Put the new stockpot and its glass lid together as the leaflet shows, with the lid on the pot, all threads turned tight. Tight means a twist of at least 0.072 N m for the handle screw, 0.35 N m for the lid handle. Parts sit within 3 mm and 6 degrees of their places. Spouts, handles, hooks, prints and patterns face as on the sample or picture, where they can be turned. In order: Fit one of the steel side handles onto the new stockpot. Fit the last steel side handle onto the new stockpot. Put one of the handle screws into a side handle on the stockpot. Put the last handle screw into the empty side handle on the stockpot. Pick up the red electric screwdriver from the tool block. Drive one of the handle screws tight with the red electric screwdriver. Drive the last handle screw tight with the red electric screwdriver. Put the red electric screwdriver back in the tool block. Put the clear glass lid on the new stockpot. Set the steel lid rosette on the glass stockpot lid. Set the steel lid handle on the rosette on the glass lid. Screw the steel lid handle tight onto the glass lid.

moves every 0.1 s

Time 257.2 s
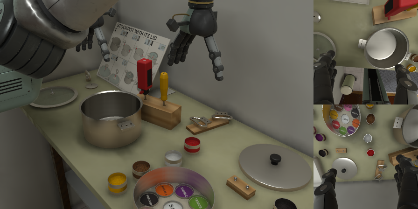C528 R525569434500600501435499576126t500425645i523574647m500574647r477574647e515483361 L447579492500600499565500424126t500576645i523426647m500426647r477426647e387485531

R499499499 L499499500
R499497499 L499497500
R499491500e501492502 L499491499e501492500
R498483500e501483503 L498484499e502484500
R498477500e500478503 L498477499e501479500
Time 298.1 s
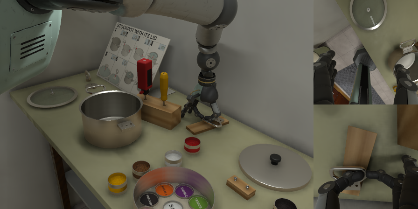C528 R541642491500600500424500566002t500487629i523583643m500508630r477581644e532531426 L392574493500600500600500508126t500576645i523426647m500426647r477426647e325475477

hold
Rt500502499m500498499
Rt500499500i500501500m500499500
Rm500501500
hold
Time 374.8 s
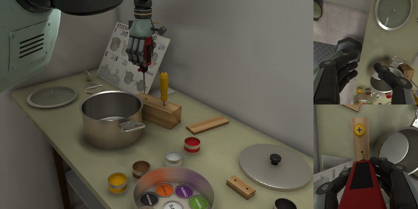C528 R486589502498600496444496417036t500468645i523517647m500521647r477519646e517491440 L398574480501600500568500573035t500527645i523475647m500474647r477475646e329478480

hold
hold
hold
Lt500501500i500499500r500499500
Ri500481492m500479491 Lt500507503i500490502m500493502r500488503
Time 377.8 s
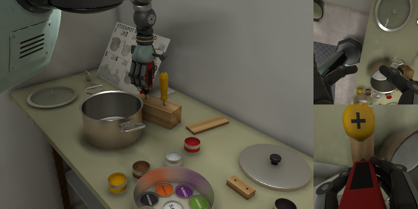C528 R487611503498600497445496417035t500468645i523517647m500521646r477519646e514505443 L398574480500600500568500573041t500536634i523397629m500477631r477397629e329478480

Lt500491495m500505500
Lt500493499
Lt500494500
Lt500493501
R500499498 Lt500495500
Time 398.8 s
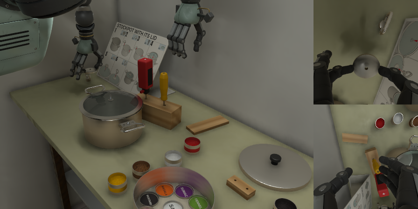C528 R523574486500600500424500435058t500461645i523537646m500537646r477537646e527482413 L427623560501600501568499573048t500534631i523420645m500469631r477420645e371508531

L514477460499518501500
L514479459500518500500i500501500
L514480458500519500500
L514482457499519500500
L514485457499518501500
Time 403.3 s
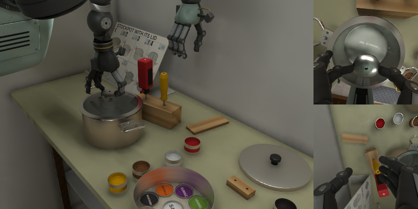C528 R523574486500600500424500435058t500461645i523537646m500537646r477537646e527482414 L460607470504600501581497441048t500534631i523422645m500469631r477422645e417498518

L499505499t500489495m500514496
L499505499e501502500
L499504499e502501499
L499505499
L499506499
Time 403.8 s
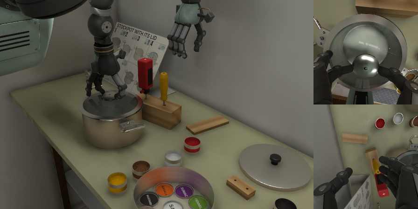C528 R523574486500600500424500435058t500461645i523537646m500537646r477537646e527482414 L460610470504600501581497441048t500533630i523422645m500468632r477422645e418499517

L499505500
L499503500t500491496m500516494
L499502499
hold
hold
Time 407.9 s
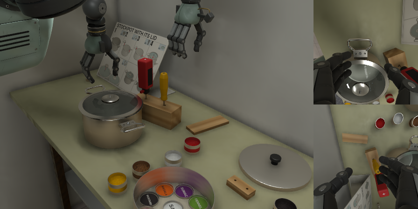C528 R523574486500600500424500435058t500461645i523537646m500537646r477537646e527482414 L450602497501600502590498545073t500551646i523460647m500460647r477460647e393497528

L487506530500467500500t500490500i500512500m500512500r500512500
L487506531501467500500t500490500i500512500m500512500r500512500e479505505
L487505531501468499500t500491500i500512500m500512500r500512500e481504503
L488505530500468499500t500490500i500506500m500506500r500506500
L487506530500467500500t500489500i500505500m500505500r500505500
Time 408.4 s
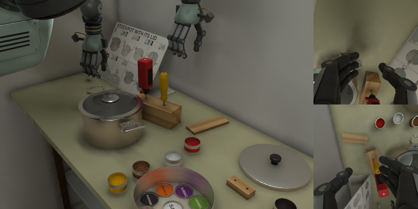C528 R523574486500600500424500435058t500461645i523537646m500537646r477537646e527482414 L443606516500600502541499591043t500537646i523477647m500477647r477477647e380500530

L487506530500468500500t500488500
L487506530501467500500t500488500
L487505530501467500500t500496498i500502499m500502499r500502499
L487506530500468500500t500493498i500504499m500504499r500504499e490504501
L488506530500468499500t500496500i500500499m500500499r500500499
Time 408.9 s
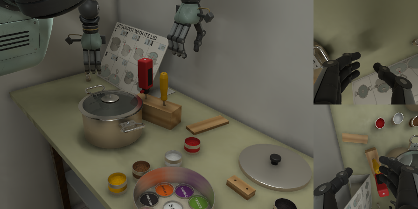C528 R523574486500600500424500435058t500461645i523537646m500537646r477537646e527482414 L436610534498600500480499598027t500525644i523481646m500480646r477481646e372504531

L488506530501468499500t500495499i500501500m500501500r500501500
L487506530501468500500t500491498i500503499m500503499r500503499
L487505530501467500500t500499500i500499500m500499500r500499500
L487505530501467499500i500498501r500498501
L487506529501468499500i500497501m500497501r500497501
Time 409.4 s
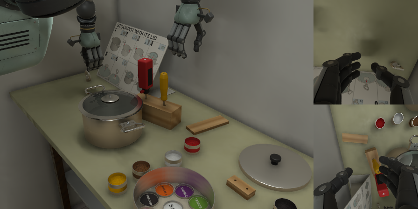C528 R523574486500600500424500435058t500461645i523537646m500537646r477537646e527482414 L430613549499600500431499573022t500521644i523481646m500481646r477481646e368508531

L487505530501467499500
L488505529501468500500
L488505530500467500500e508506499
L488505529501468499500e509505501
L487505530501468499500
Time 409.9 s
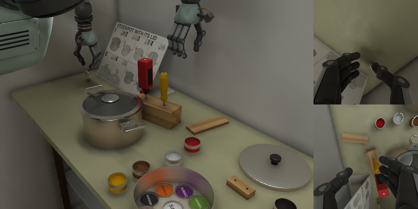C528 R523574486500600500424500435058t500461645i523537646m500537646r477537646e527482414 L423617568500600499401500512025t500522645i523479647m500479647r477479647e368512531

L487506530501468500500
L488507528501468500500
L491508524501471500500
L492508520501474500500
L494507513502482500500
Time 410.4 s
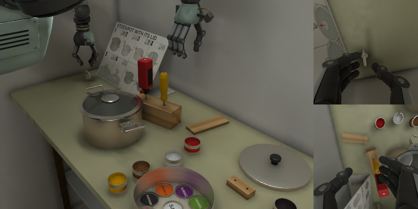C528 R523574486500600500424500435058t500461645i523537646m500537646r477537646e527482414 L417622583500600499409499459025t500522645i523479647m500479647r477479647e375519530

L496505507501488500500
L498502502501494500500
hold
hold
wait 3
L500498497
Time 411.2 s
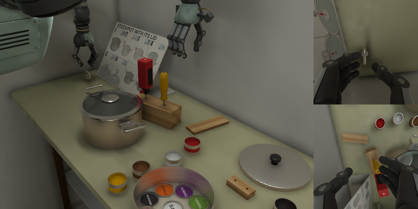C528 R523574486500600500424500435058t500461645i523537646m500537646r477537646e527482414 L417624584500600500412500453025t500522645i523479647m500479647r477479647e377521530

hold
hold
hold
L501502498500498499500
L502506499500497499500
L502512499500496500500
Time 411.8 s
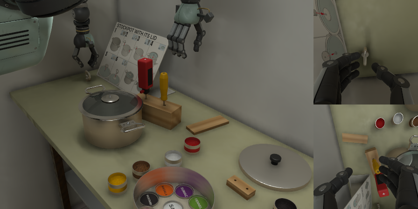C528 R523574486500600500424500435058t500461645i523537646m500537646r477537646e527482414 L417625584500600500413500451025t500522645i523479647m500479647r477479647e377522529

L502516499501495500500
L500517498
L500514498
L499508498
hold
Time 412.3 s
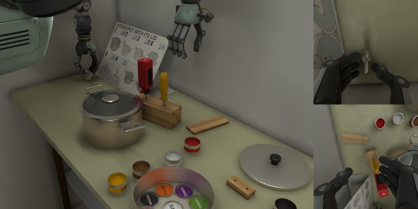C528 R523574486500600500424500435058t500461645i523537646m500537646r477537646e527482414 L418633585500600500415500447025t500522645i523479647m500479647r477479647e382527528

hold
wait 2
L500499497t500499500i500502500m500502500r500502500
L499500497t500496500i500505500m500505500r500505500
Lm500505500
Lt500496500i500505500m500505500r500505500
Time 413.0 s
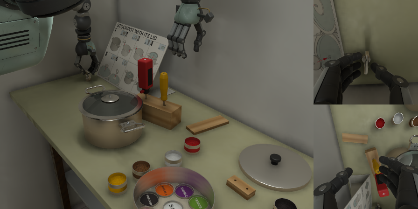C528 R523574486500600500424500435058t500461645i523537646m500537646r477537646e527482414 L418634585500600500415501447018t500519645i523483647m500483647r477483647e382527528

L500498498t500496500i500505500m500505500r500505500
Lt500496500i500505500m500505500r500505500
Lt500496500i500505500m500505500r500505500
Lt500496500i500505500m500505500r500505500
Lt500496500i500505500m500505500r500505500
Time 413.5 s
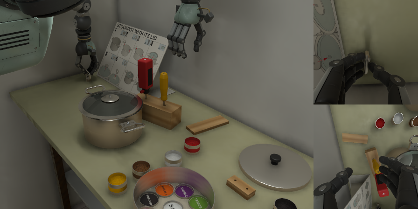C528 R523574486500600500424500435058t500461645i523537646m500537646r477537646e527482414 L418634585500600500415501447008t500515645i523489647m500489647r477489647e382527528

Lt500496500i500505500m500506500r500505500
Lt500501500i500503500m500501500r500506500
Lt500496498i500502498m500503498r500502498
Lt500490496i500504498m500505498r500503498
Lt500485494i500506497m500506497r500504497
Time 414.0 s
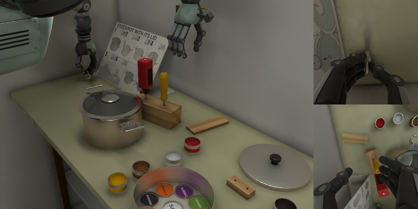C528 R523574486500600500424500435058t500461645i523537646m500537646r477537646e527482414 L418634585500600500415501447005t500514645i523492647m500491647r477492647e382527528

L499499497
Lm500507497r500506497
Lt500488495
hold
Lr500506498
hold
L500498497
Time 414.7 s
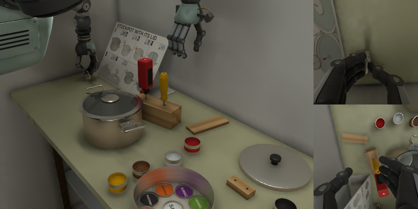C528 R523574486500600500424500435058t500461645i523537646m500537646r477537646e527482414 L418634585500600500415501447004t500513645i523492647m500491647r477492646e382527528

L500496497
L499493497
L499488498
L499484498
L499481498
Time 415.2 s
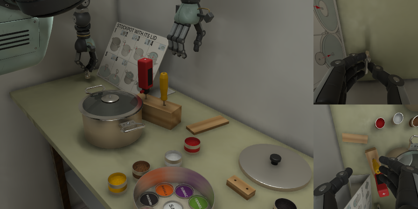C528 R523574486500600500424500435058t500461645i523537646m500537646r477537646e527482414 L417629585500600501415501447004t500513645i523492647m500491647r477492647e379525529

L500483497
L500491497
hold
hold
L500492496500503500500
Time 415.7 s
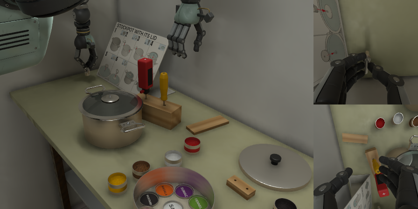C528 R523574486500600500424500435058t500461645i523537646m500537646r477537646e527482414 L418626584500600500415501447004t500513645i523492647m500491647r477492647e377523529

L501484493500508500500
L505474485500515500500e489483503
L508469476499521500500e486477502
L512471463499525500500
L516477454500527500500
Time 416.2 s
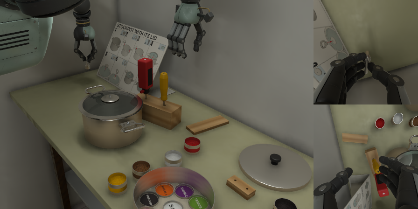C528 R523574486500600500424500435058t500461645i523537646m500537646r477537646e527482413 L422613572501600500402501480004t500513645i523492647m500491647r477492647e368513530

L518482449500527500500
L519484448500527500500
L519486448499527500500e501490501
Re498502503 L519485448499527500500e507484501
L519485448499527500500e510483501
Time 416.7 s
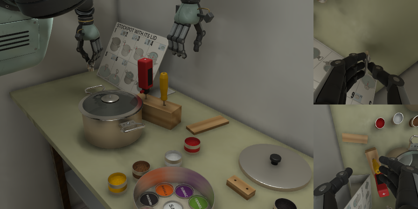C528 R523574486500600500424500435058t500461645i523537646m500537646r477537646e527482414 L432604545501600501405501531004t500513645i523492647m500491647r477492647e363507530

L518485448500526500500
L519485447500527500500e519487500
L519486448499527500500e522482500
L519486449499527500500
L520487448499527500500
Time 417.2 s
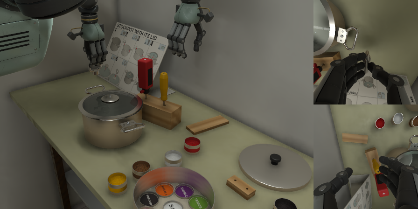C528 R523574486500600500424500435058t500461645i523537646m500537646r477537646e527482414 L441598520502600500429501570004t500513645i523492647m500491647r477492647e372498530

L519489447500526500500
L519488448500526500500e537490495
L520488447499527500500e542480491
L519488447499527500500e543479488
L519489447500527500500e543486487
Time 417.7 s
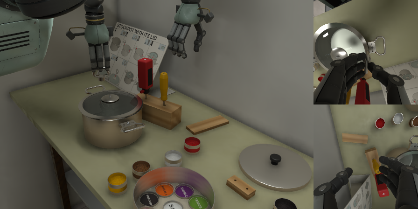C528 R523574486500600500424500435058t500461645i523537646m500537646r477537646e527482414 L451591489501600499477501597004t500513645i523492647m500491647r477492647e392491527

L519490448499526499500e541490485
L517495453499524499500e539495484
L513500460500520500500
L507508477500511500500
L503512491499505500500
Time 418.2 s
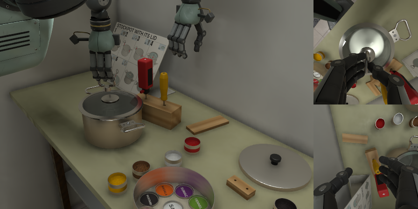C528 R524574485500600500424500435058t500461645i523537646m500537646r477537646e527482414 L459592469501600498511502599004t500513645i523492647m500491647r477492647e412489519

L499508499
hold
hold
L499499499
hold
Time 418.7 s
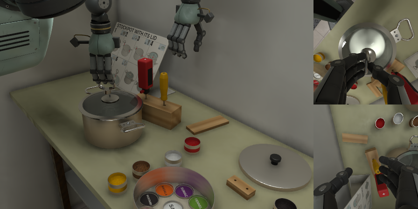C528 R523574486500600500424500435058t500461645i523537646m500537646r477537646e527482414 L458593469501600497512503599004t500513645i523492647m500491647r477492647e412490519

hold
L500500500
L499500501
L499499501
hold
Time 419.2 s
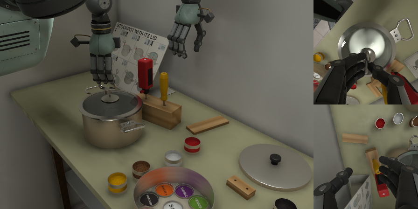C528 R523574486500600500424500435058t500461645i523537646m500537646r477537646e527482414 L459594470501600497512503599004t500513645i523492647m500491647r477492647e412491519

hold
hold
L501501499501500499500
L503503499
L503503499
L501502499
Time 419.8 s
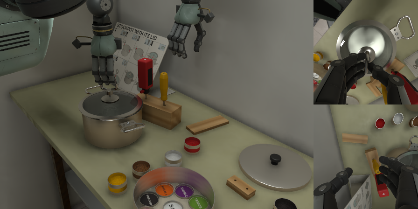C528 R523574486500600500424500435058t500461645i523537646m500537646r477537646e527482414 L460595470502600498511502599004t500513645i523492647m500491647r477492647e413491519

L500502499
L500502499
L501502498
L501502498
L500502499
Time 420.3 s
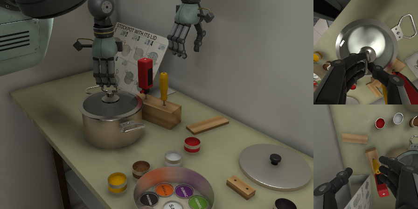C528 R523574486500600500424500435058t500461645i523537646m500537646r477537646e527482414 L461596470502600498512502599004t500512645i523492646m500491647r477492647e414492519

L499502500
L498502500
L498502499
L498502499
hold
hold
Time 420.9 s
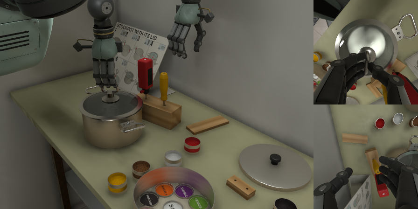C528 R523574485500600500424500435058t500461645i523537646m500537646r477537646e527482414 L460597470502600498512502599004t500513645i523492646m500491647r477492647e414493519

L499502500501512500500t500482491i500509497m500510496r500510496
L499502500501527500500t500480490i500510496m500512495r500511495
L499502500501540501500e504492496
L500502500501550501500
L500502501501556501500i500511495
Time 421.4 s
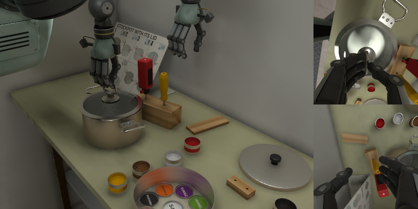C528 R523574485500600500424500435058t500461645i523537646m500537646r477537646e527482414 L460597470501600499562501579003t500512644i523492647m500491647r477493646e415490517

L500502501501556501500r500509496
L500502501502555501500e507489493
L500501500501555500500
L500501500501555500500
L500502500501556500500
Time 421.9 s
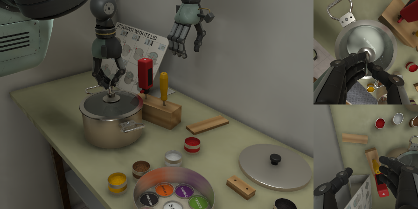C528 R523574486500600500424500435058t500461645i523537646m500537646r477537646e527482414 L461597471500600500599500488003t500512644i523492647m500491647r477493646e417484514

L500502500501557501500e506490493
L501501500500556501500
L501501500500556501500
L500501500500556501500e505490492
L500501499500557500500
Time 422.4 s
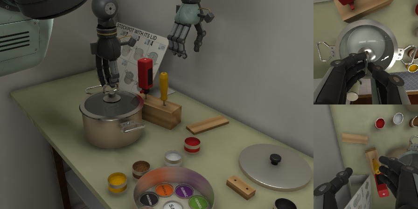C528 R523574485500600500424500435058t500461645i523537646m500537646r477537646e527482414 L462597471500600500539500408003t500512644i523492647m500491647r477493646e420478510

L500501499500555500500
L500501498500555500500
L500501498501555500500e507490489
L500501498501547501500
L499501499500535501500
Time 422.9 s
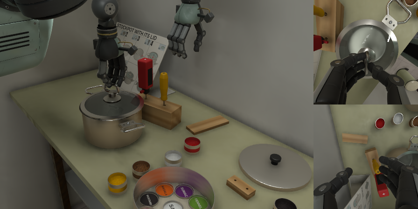C528 R523574486500600500424500435058t500461645i523537646m500537646r477537646e527482414 L462597470500600500446500416003t500512644i523492647m500491647r477493646e422473505

L499501499500519500500
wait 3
Lt500485493i500508497m500509497r500506498
Lt500495498i500503499m500503499r500502499
Lt500501500i500499500m500499500r500499500
hold
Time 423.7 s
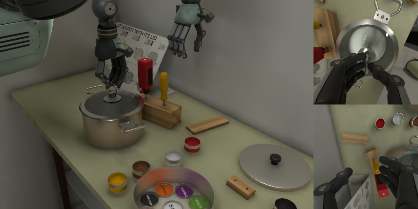C528 R523574485500600500424500435058t500461645i523537646m500537646r477537646e527482414 L462597470500600500433500426005t500513645i523491647m500491647r477492646e423472505

Lt500501500i500499500m500499500r500499500
Li500499500m500499500r500499500
Lt500503500i500497500m500497500r500497500
Lt500507500i500491500m500492500r500490500
Lt500512500i500487500m500489500r500487500
Lt500513500i500487500m500488500r500486500
Lt500513500i500488500m500488500r500487500
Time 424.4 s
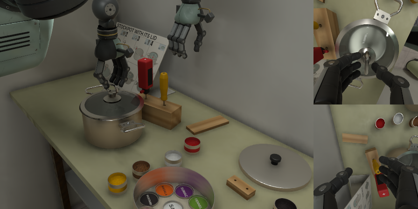C528 R523574486500600500424500435058t500461645i523537646m500537646r477537646e527482414 L462598470500600500433500426026t500524645i523479647m500480647r477480646e423472505

Lt500508500
Lt500503500
hold
hold
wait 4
L498496501
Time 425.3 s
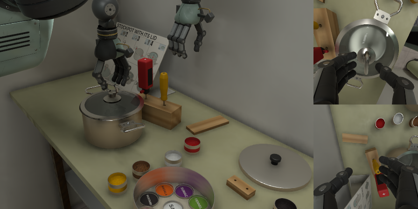C528 R523574486500600500424500435058t500461645i523537646m500537646r477537646e527482414 L462598470500600500433500426041t500530645i523472647m500472647r477471646e423472505

L497492502500498500500
L497489501500487500500
L497488499499472500500
L498490498499457499500e493501506
L498492498500446499500
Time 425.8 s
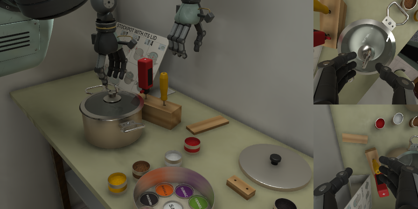C528 R523574486500600500424500435058t500461645i523537646m500537646r477537646e527482414 L462593471500600499466500406041t500530645i523472647m500472647r477471646e419470507

L498496497500442500500
L498498497500439500500
L499499497500440499500e499511507
L499500497500440499500
L499500497500440499500
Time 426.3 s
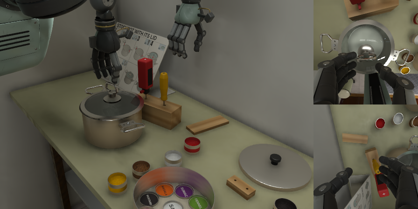C528 R523574486500600500424500435058t500461645i523537646m500537646r477537646e527482414 L461592470500600500569500428041t500530645i523472647m500472647r477471646e418476511

L500500497500440499500e500511505
L500500498500441499500
L501499498500441500500
L501499498500440500500e500513505
L501499499500440499500
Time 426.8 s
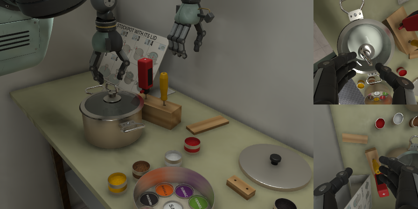C528 R523574486500600500424500435058t500461645i523537646m500537646r477537646e527482414 L462592469500600500595500531041t500530645i523472647m500472647r477471646e417482514

L501500499500441499500e499510504
L501500500500440499500
L501500499500439499500
L500499500500439500500e499510504
L500499501500441500500
